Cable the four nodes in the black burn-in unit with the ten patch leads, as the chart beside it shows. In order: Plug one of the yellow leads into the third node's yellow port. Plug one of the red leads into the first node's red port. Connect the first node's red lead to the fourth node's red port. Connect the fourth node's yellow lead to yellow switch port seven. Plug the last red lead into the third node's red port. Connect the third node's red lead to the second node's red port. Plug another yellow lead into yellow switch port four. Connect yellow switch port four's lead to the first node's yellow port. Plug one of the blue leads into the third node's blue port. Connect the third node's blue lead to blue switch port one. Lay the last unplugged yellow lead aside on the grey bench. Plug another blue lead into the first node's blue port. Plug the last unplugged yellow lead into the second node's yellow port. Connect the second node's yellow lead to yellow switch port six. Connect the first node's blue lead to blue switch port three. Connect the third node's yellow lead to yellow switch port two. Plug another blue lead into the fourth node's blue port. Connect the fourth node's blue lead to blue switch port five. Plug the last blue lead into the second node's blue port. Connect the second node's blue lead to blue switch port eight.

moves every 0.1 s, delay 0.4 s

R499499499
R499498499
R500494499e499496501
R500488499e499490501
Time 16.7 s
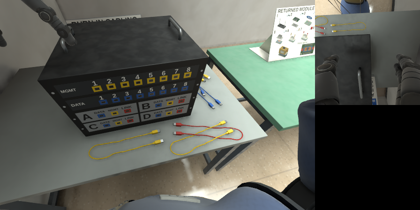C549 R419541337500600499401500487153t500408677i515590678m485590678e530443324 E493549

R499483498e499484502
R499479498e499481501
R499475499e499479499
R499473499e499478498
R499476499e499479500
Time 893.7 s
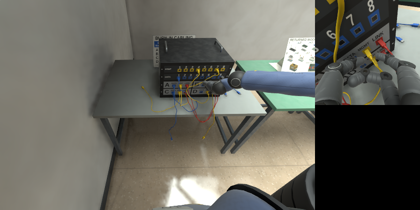C546 R595663444514563577578540453000t500483671i515535676m485475619e672563320 E486546

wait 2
R499493492
R499488483
R499483472
R499480463
R500482457
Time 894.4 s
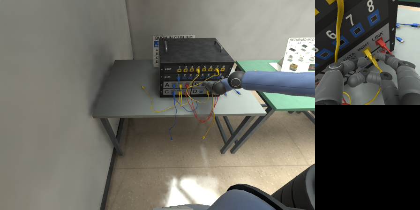C546 R595663444514563577578540453000t500487669i515535678m485475619e672563320 E486546

R500484453
R500487452
R501487452
R501488454
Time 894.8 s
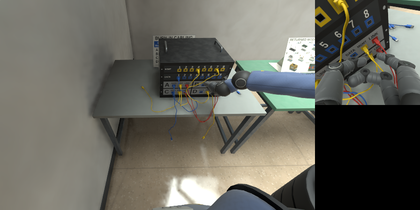C546 R594657434514563577578541453000t500487668i515535678m485475619e676561313 E486546

R500488456
R500490465
R500493476
R499497488
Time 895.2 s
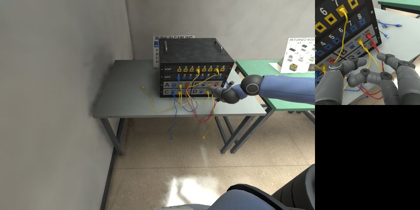C546 R595651414514563577578541453000t500487668i515535678m485475619e682560301 E486546

hold
R499498499
hold
R499498498
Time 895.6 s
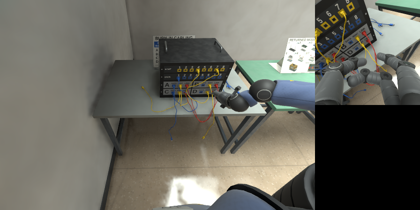C546 R596647400514563577578541453000t500487668i515535678m485475619e686558292 E486546

hold
Rt500491501i500496500
hold
hold
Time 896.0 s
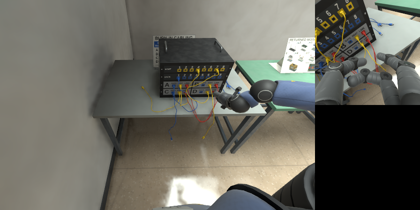C546 R596647399514563576578540453000t500487668i515535678m485475619e686558291 E486546

Rt500497500
hold
hold
hold
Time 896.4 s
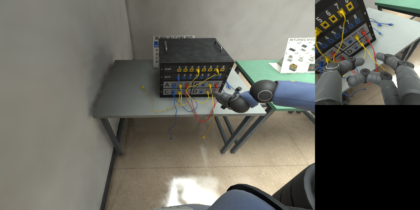C546 R596647399514563576578540453002t500479669i515532678m485475619e686558291 E486546

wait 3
R499497499500502504500
R498498499500505509500
R497499497499508515500
R495502495499512520500
R492505492499514523500
R489508489499516525500
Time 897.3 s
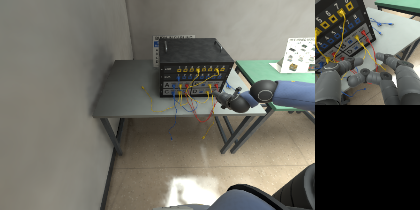C546 R596647399514563576578541452003t500478669i515531678m485475619e686558291 E486546

R488510488500517525500
R487511487500517525500
R487511486499517525500
R486511485499518525500
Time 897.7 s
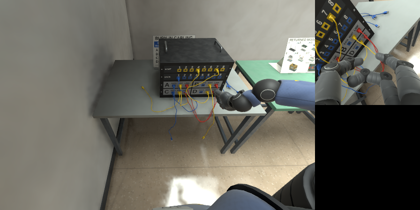C546 R594649397508567574554559440003t500478669i515531678m485475619e687558288 E486546

R486512486499519524500
R486512486498519524500
R486513486498519523500
R486513486498520523500
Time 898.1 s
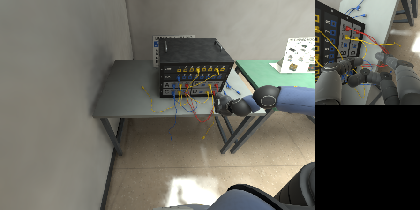C546 R589654392501570572512571431003t500478669i515531678m485475619e687558287 E486546

R486514486498521523500
R487515487498521522500
R490522488497522520500e496504515
R493528491496523518500
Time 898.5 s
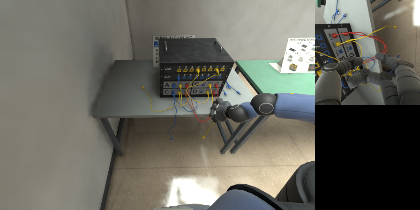C546 R583660386497571570467566432003t500478669i515531678m485475619e687559288 E486546

R495537494495527520500
R497540496495527518500
R499539496496526517500
R499538496498525517500
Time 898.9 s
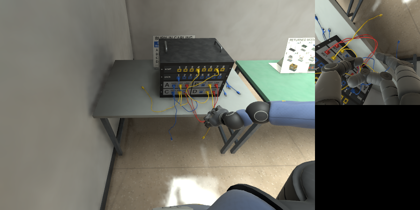C546 R579668381497572569431548446003t500478669i515531678m485475619e686561292 E486546

R499537497499526516500
R498537497500526515500
R498537499502527515500e483520525
R498536499503527514500e482521525
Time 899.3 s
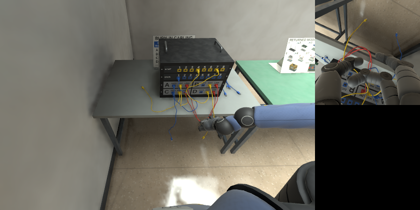C546 R578685379502577564405522477003t500478669i515531678m485475619e680566305 E486546

R498535500503527513500
R498535500504527513500
R499534501505526512500
R499533501506525510500e480535513
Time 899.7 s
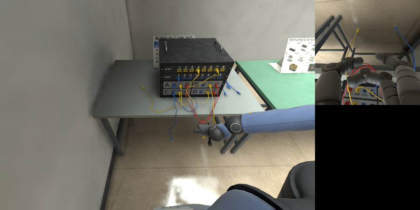C546 R578700379508578562401502511003t500478669i515531678m485475619e673575316 E486546

R498529502505522507500e479536513
R497525503505517504500e481535508
R498522504504515503500e485537500
R499522503504514502500e487540493
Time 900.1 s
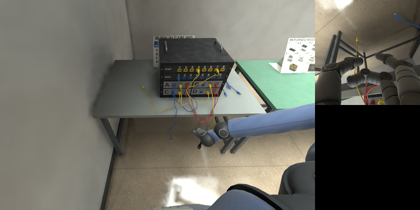C546 R578717379519577561417479552003t500478669i515531678m485475619e665587324 E486546

R498521504504513501500e487543488
R498521504503513501500e486544485
R498520505503512500500e485542485
R498520505504511499500e484539485
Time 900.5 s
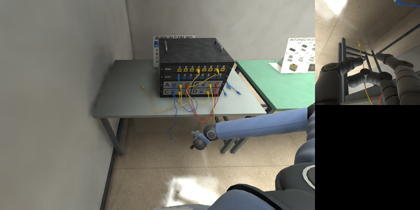C546 R578729381529575559437469571003t500478669i515531678m485475619e658602327 E486546

R497520505504511499500e483537486
R500527510504514499500e477538490
R505540519505518499500e466540497
R512547526505517499500
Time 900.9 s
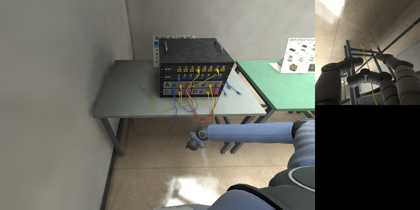C546 R578739383539573556452464580003t500478669i515531678m485475619e652622320 E486546

R518540530503512499500
R520529528502506499500
R517517521
R511507514
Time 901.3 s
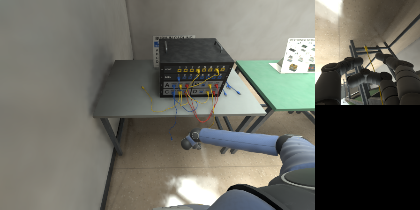C546 R579753388552570550470460587003t500478669i515531678m485475619e641640314 E486546

R505501506
hold
hold
R499498500500500500500
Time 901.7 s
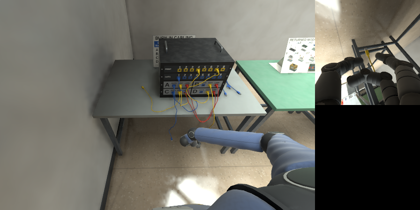C546 R587767398559567545479458588003t500478669i515531678m485475619e633642321 E486546

hold
hold
hold
R507504502499502504500
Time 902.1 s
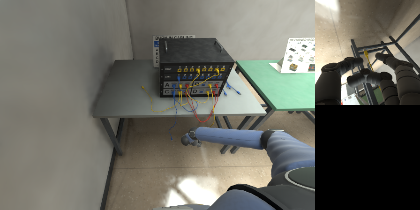C546 R589768400558567546479458588003t500478669i515531678m485475619e633641323 E486546

R514512506498503508500
R521517509498504510500e508491501
R523518509498505511500e508491501
R522517509498505511500
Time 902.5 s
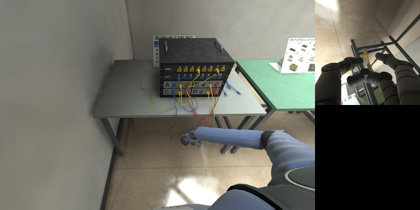C546 R589769400558568545480458588003t500478669i515531678m485475619e633641323 E486546

R517514507498504510500
R509507503
R503500501499500503500
hold
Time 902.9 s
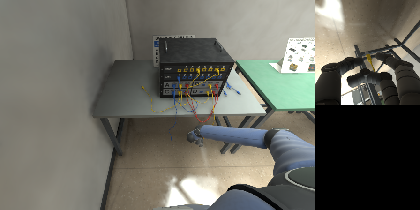C546 R598777404551577539492459591003t500478669i515531678m485475619e636639322 E486546

R500498499500500500500
hold
hold
hold
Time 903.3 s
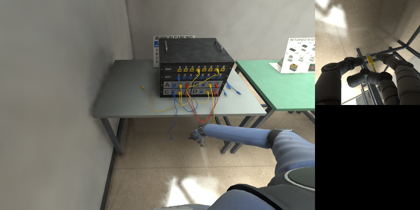C546 R601780406546581536497460592003t500478669i515531678m485475619e638637321 E486546

hold
R500498500
hold
R500498500
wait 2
R505499501501501500500
R510500502501502501500
R513501503501503501500
R512501502501503500500
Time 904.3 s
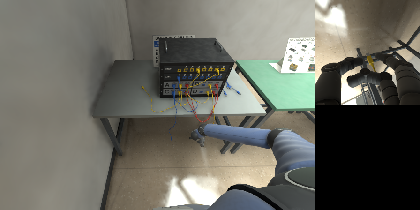C546 R601780406546581536497460592003t500478669i515531678m485475619e638637321 E486546

R507500501
hold
hold
hold
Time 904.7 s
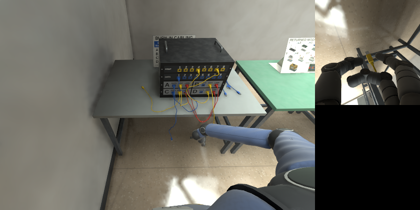C546 R605781407546581536500459591003t500478669i515531678m485475619e639637321 E486546

Rt500513499i500490500
Rt500517498i500481494
Rt500517498i500481494
Rt500512497i500482493
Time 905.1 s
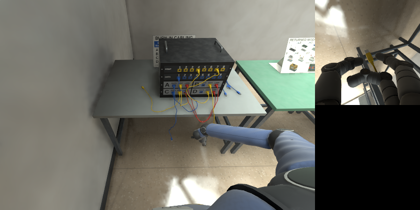C546 R606781408547581536501459591003t500478669i515531678m485475619e639637320 E486546

Rt500516493i500482492
Rt500522489
hold
Rt500522488
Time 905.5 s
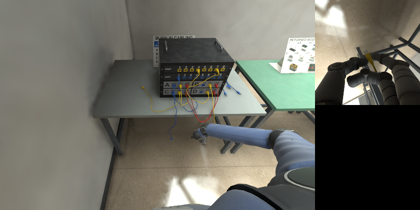C546 R606781407547581536501459591000t500491669i515519675m485475619e639637320 E486546

hold
Rt500518489
hold
hold
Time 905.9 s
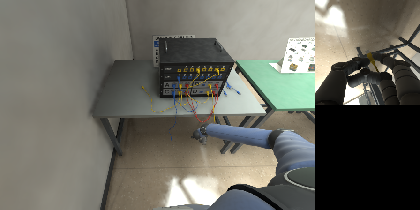C546 R606781407547581536501459591000t500496669i515522676m485475619e639637320 E486546

R495493491500498499500
R490486482500495497500
R486477472501492496500e515486497
R482470466501489495500e519480498
R482463465500486494500e522474499
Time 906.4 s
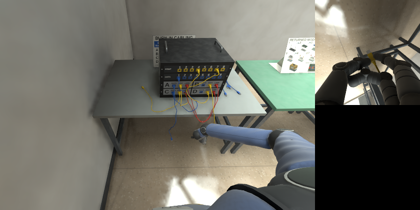C546 R606781407547581536501459591000t500498669i515524676m485475619e639637320 E486546

R482459468499483494500
R484454474499482496500
R486451477498481497500
R489447481497479496500e525448507
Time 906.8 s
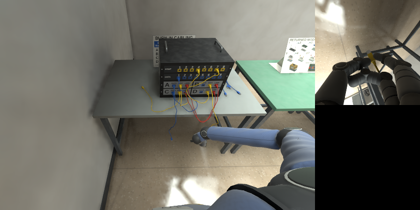C546 R601773397547578542489458590000t500498669i515524676m485475619e646631319 E486546

R490445484497478496500e524445506
R492445487496476495500e525445500
R493447489495475494500e525450492
R494450492495475493500e523457486
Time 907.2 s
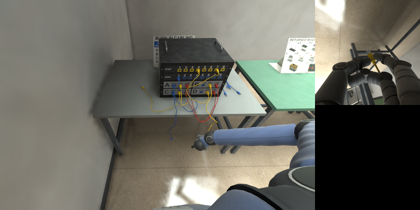C546 R594754385539576552463461585000t500498669i515524676m485475619e656616319 E486546

R495455495496475491500e520464484
R497460498497475489500e518469483
R497461500497476489500
R498462500498476489500
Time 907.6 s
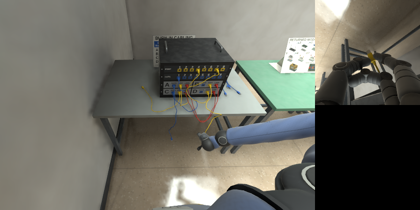C546 R590732379525577558434470569000t500498669i515524676m485475619e666593320 E486546

R498463500499476488500
R498462500499476488500
R498462501499476488500
R499463501499476488500
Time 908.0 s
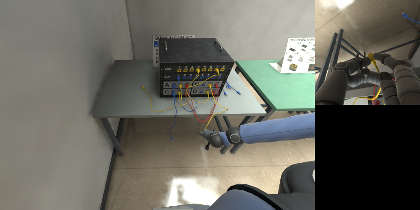C546 R588714378515578561410485541000t500498669i515524676m485475619e674579313 E486546

R499463501500476487500
R499462501501477487500
R500462502501478487500
R500461503501477486500
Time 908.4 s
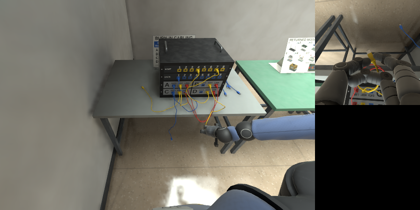C546 R587699379506577563400502507000t500498669i515524676m485475619e681570302 E486546

R500462503501478485500
R500462504501478485500
R499462504500478485500
R500462505500479484500
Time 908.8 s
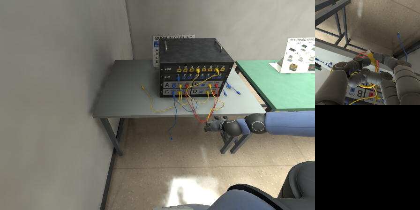C546 R587683380498576565406521473000t500498669i515524676m485475619e686563291 E486546

R499463506500480483500
R498464508500481482500
R498464509501481481500
R498464509501482480500
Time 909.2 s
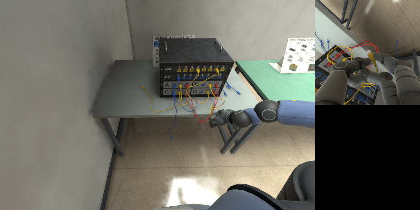C546 R587668381493576564427540445000t500498669i515524676m485476619e689558283 E486546

R498466509501482480500
R498468510501482481500
R498470510501482481500
R498473510500482481500
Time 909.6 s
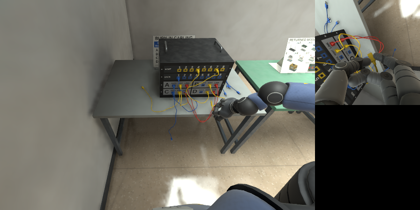C546 R587653385494577563459556428000t500498669i515524676m485476619e688556283 E486546

R497474512500482480500
R497477512500482480500e492496522
R496478512500482479500
R497477513501481477500
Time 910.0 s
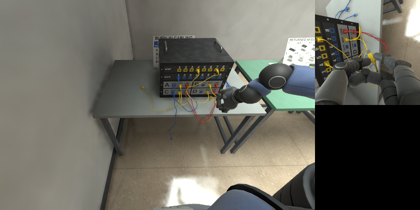C546 R587640389498577563497563423000t500498669i515524676m485476619e687556289 E486546

R497479515502482478500
R499485522501482481500
R500488532500481482500
R501493541500482484500
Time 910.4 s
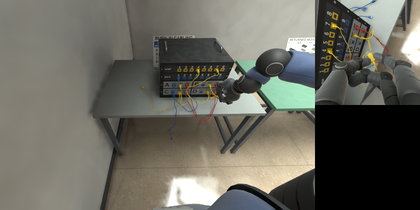C546 R587631394503577563535559427000t500498669i515524676m485476619e683555298 E486546

R500497545499484487500
R500500541499489491500
R500502532500494495500
R499503527501497498500e496500506
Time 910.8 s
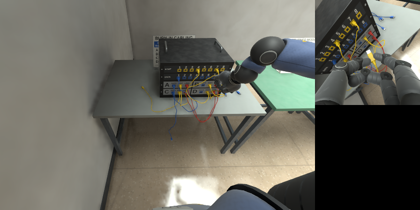C546 R587624402507575566565546440000t500498669i515524676m485476619e680554306 E486546

R499503525501498499500e497500507
R499503525e495501508
R499505525
R498504523
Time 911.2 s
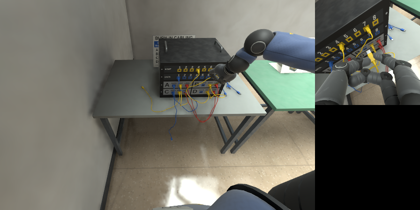C546 R588625421506576565583532455000t500498669i515524676m485476619e677554312 E486546

R498503520
R499501511
hold
hold
